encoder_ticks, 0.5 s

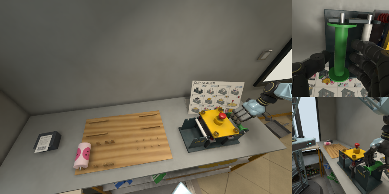R joints 10 50 30 81 -16 62 -124, 791 153 184, -15 12 -98, -81 56 20, 40, tips 0 -33 176, 30 30 178, 0 30 178, -30 31 178. Torso joints 544. Base. Head 46 46. Camera -4 261 897, 48 50 -72, 72 -70 0
2159,2614,2393,2972,1868,2749,632,40,0,-33,176,30,30,178,0,30,178,-30,31,178,544,0,0,2048,2571,2569

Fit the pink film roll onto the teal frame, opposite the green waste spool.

2163,2603,2397,2959,1873,2774,629,40,0,-33,176,30,30,178,0,30,178,-30,31,178,544,0,0,2048,2569,2570
